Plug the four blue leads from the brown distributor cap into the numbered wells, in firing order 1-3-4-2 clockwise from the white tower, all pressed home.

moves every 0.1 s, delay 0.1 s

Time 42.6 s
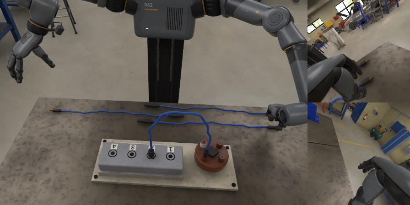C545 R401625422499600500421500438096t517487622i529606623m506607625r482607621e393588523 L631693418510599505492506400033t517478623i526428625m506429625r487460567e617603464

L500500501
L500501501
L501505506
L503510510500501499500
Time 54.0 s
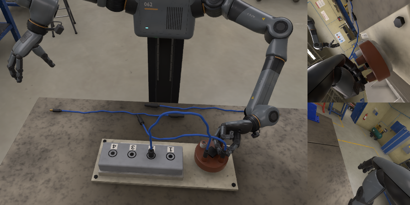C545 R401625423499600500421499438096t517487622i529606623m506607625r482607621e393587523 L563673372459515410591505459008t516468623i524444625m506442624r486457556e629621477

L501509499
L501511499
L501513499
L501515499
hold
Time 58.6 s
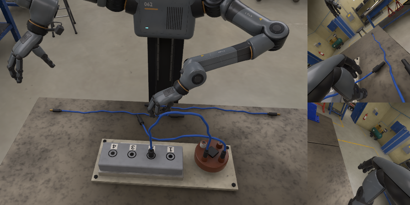C545 R401625423499600500421499438096t517487622i529606623m506607625r482607621e393587523 L508680425487599494596514526039t517481624i526425625m506426625r487460567e619619466

L471510509515495501500
L473519508511496501500
L484525506506498500500
L494524503502499500500
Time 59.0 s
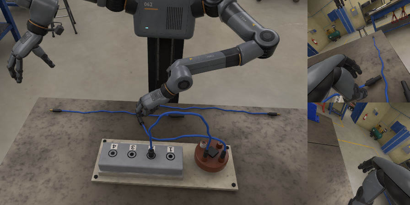C545 R401625423499600500421499438096t517487622i529606623m506607625r482607621e393587523 L495685429486598515593508535039t517481624i526425625m506426625r487460567e609624459

L500515501
L501506500
hold
hold
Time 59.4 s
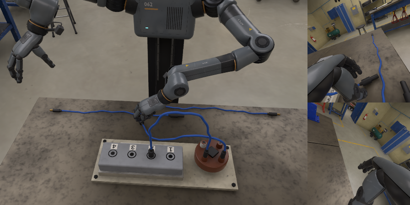C545 R401625423499600500421499438096t517487622i529606623m506607625r482607621e393587523 L494691430486598517593507536039t517481624i526425625m506426625r487460567e606628459

L494505500504503502500
L489511500508505503500
L489514500510506504500
L493514499509505503500e486507495
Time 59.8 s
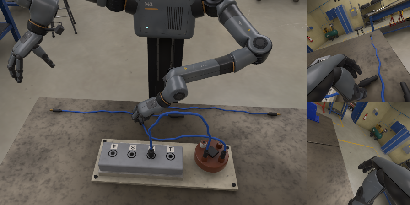C545 R401625423499600500421499438096t517487622i529606623m506607625r482607621e393587523 L492694430485596523594507533039t517481624i526425625m506426625r487460567e603629458

L496512500505503502500e490506497
L499510500502501501500e495505499
L500509501
L500508500
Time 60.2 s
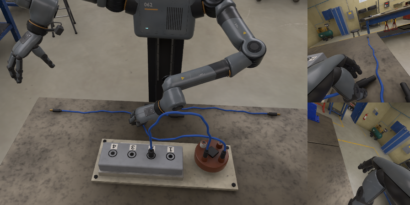C545 R401625422499600500421500438096t517487622i529606623m506607625r482607621e393587523 L489699430483593533596507528039t517481624i526425625m506426625r487460567e599632456

hold
hold
hold
Lt500496500i500503500m500503500
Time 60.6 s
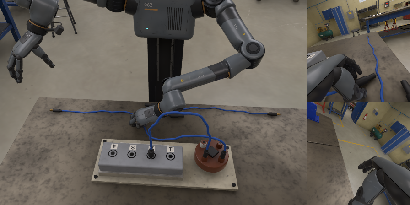C545 R401625423499600500421500438096t517487622i529606623m506607625r482607621e393588523 L489701430483593533596507528039t517481624i526425625m506426625r487460567e598633457

Lt500494500i500505500m500505500
Lt500494500m500505500
Lt500495500i500505500m500505500
Lt500495500i500505500m500505500
Lt500495500i500505500m500505500
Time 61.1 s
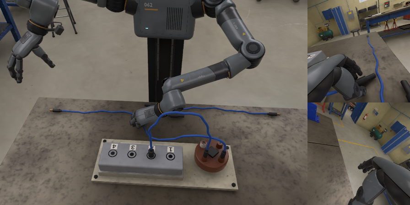C545 R401625423499600500421500438096t517487622i529606623m506607625r482607621e393588523 L489701430483593533596507529028t517475624i526430625m506431625r487460567e598633457

Lt500495500i499505500m500505500
Lt500495500i499505500m500505500
Lt500495500i499505500m500506500
Lt501492498i500504499m500503499
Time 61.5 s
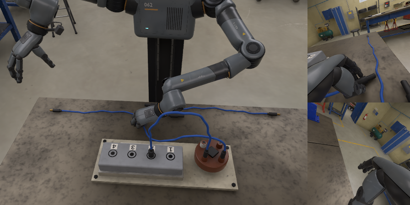C545 R401625423499600500421500438096t517487622i529606623m506607625r482607621e393588523 L489701430483593533596507529018t517470624i525436625m506436625r487460567e598633457

Lt502478492i499510496m500509495r500499498
Lt505464483i499516493m500516491r500500497
Lt505462481i498519492m500518490
Lt505463481i498520492m500520490r500500497
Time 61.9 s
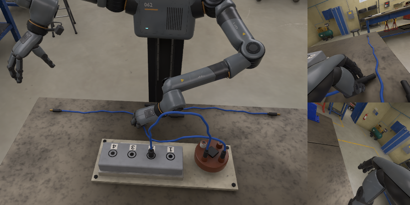C545 R401625423499600500421500438096t517487622i529606623m506607625r482607621e393588523 L489701430483593533596507529014t517468623i525437624m506437625r487459565e598633457

Lt505464482i498521492r500500497
hold
Lr500500497
L501499500
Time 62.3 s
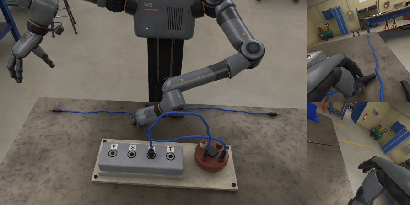C545 R401625423499600500421500438096t517487622i529606623m506607625r482607621e393588523 L489701430483593533596507529013t516467623i525437624m506437625r487460561e598633457

L501491500
L500482500r500499497
L499472500497501499500
L499468501493501498500
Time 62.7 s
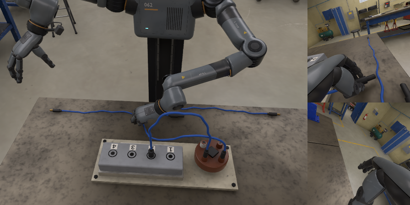C545 R401625422499600500421500438096t517487622i529606623m506607625r482607621e393588523 L489696430483593532596507528013t516467623i525437625m506437625r487459558e599631456

L498470499489502497500
L496475498485502497500t506464482r500498499
L494480496483502497500e501485497
L493483495482502497500e498489497
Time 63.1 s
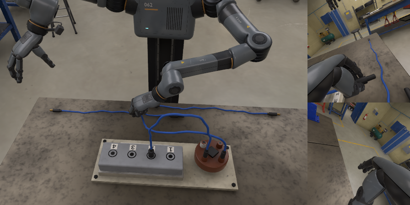C545 R401625423499600500421500438096t517487622i529606623m506607625r482607621e393588523 L488684429488598514597508525013t516467623i525437625m506437625r486458557e602624455

L492485491482502497500
L491487488482501497500
L489488483482501497500
L488488479482502497500
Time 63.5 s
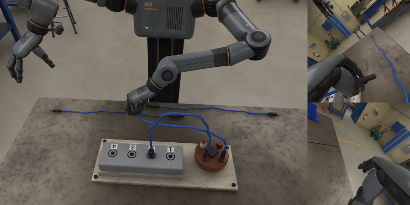C545 R401625423499600500421500438096t517487622i529606623m506607625r482607621e393587523 L485678424493599488597510520013t516467623i525437625m506437625r486457556e600621454

L487488475482503497500
L486489473482503497500
L486489472482502498500
L486488470482502498500
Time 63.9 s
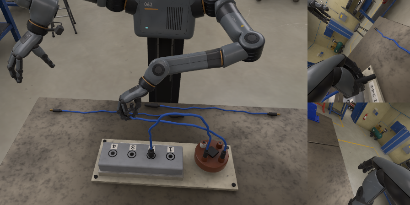C545 R401625423499600500421500438096t517487622i529606623m506607625r482607621e393587523 L479672412496593462599510514013t516467623i525437625m506437625r486457556e593621451

L486488469482502498500
L486488470482502498500e484500496
L490489475482503497500
L493490481482504497500
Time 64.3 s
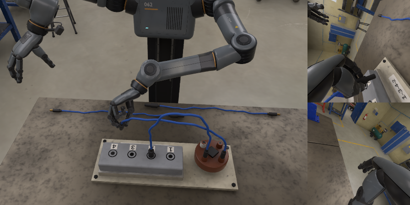C545 R401625423499600500421499438096t517487622i529606623m506607625r482607621e393587523 L473667398498580439599509509013t516467623i525437625m506437625r486457556e586621449

L497492486482505497500
L499495488482505497500
L499497487482505497500
L497498485483506498500
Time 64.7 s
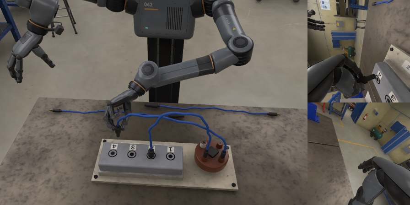C545 R401625423499600500421499438096t517487622i529606623m506607625r482607621e393587523 L472663391497561421600506500013t516467623i525437625m506437625r486457556e584624449

L495503480487505498500
L492507477491503498500
L492509478495502499500
L492508483
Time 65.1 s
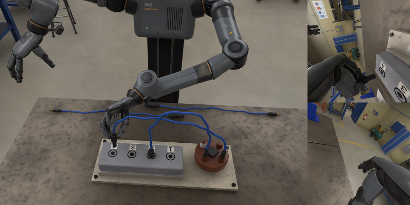C545 R401625423499600500421499438096t517487622i529606623m506607625r482607621e393587523 L469664382493546412600502493013t516467623i525437625m506437625r486457556e580629450

L496504491
L499501498
hold
hold
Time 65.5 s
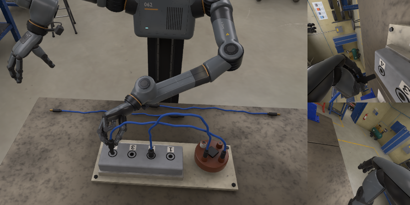C545 R401625423499600500421500438096t517487622i529606623m506607625r482607621e393587523 L467666378493546411600502493013t516467623i525437625m506437625r486457556e577631450

L500499500
L500500500
L499503502502500499500
L498507505504500497500
L498508505504500497500
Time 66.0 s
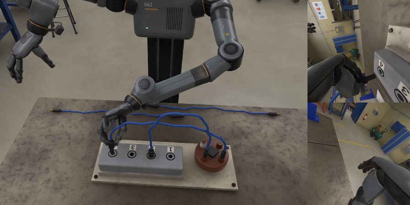C545 R401625423499600500421500438096t517487622i529606623m506607625r482607621e393587523 L467667379493548412600501493013t516467623i525437625m506437625r486457556e576630450

L499508503504500498500
L500505501
L500502500501500499500
hold
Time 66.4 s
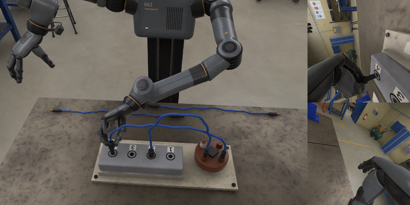C545 R401625423499600500421500438096t517487622i529606623m506607625r482607621e393587523 L466670380494552415600499492013t516467623i525437625m506437625r486457556e575628450

hold
L500501501
L500503501
L500504501
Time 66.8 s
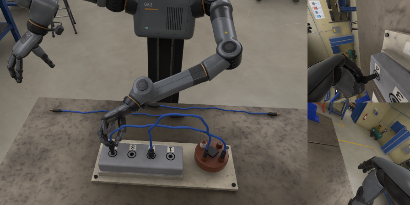C545 R401625423499600500421500438096t517487622i529606623m506607625r482607621e393587523 L466670380494552415600498493013t516467623i525437625m506437625r486457556e575628449

L500504501
L500503501
L500503500t507464483
L500504500e499500500
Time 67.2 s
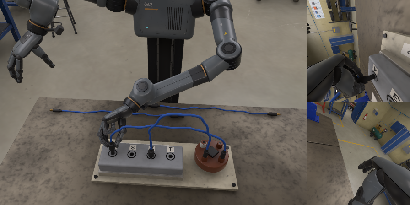C545 R401625423499600500421500438096t517487622i529606623m506607625r482607621e393587523 L466672380494552415600498493013t516467623i525437625m506437625r486457556e575630450

L500505500e499501500
Le499501500
hold
hold
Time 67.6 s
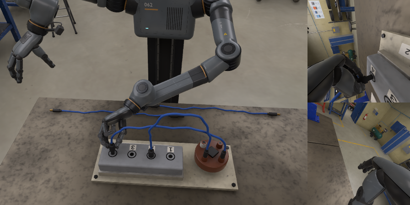C545 R401625422499600500421500438096t517487622i529606623m506607625r482607621e393587523 L467674380495552415600498493013t517467623i525437625m506438625r486457556e574630450

hold
L500503501
L499506501
L499507501
L500509500
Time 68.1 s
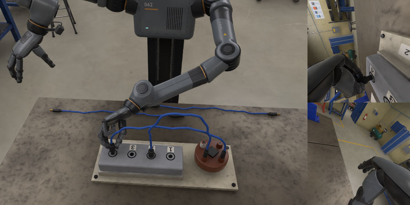C545 R401625423499600500421499438096t517487622i529606623m506607625r482607621e393587523 L466675380495552415600498493013t517467623i525438625m506438625r486457556e574631450

hold
hold
hold
hold
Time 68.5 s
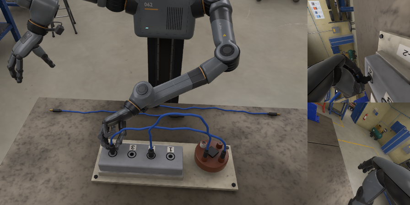C545 R401625423499600500421499438096t517487622i529606623m506607625r482607621e393587523 L466676380494552415600498492013t516467623i525438624m506438625r486457556e574632451

L500506500
L500509500
L501511501
L501514500
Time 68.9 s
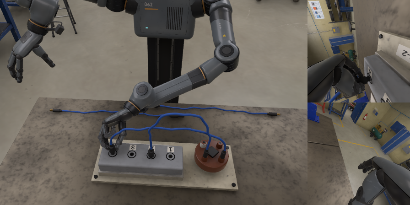C545 R401625423499600500421499438096t517487622i529606623m506607625r482607621e393587523 L466677380494551414600499492013t516467623i525438624m506438625r486457556e574633451

L501516500
L501518500
L501519500t507462481i498519492
L501518500
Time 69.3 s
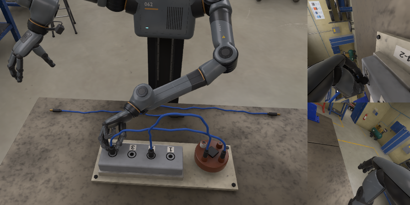C545 R401625423499600500421499438096t517487622i529606623m506607625r482607621e393587523 L466679380494551414600499492013t515468623i525438624m506438624r486457556e573635452

hold
hold
hold
L502509500
L502504500
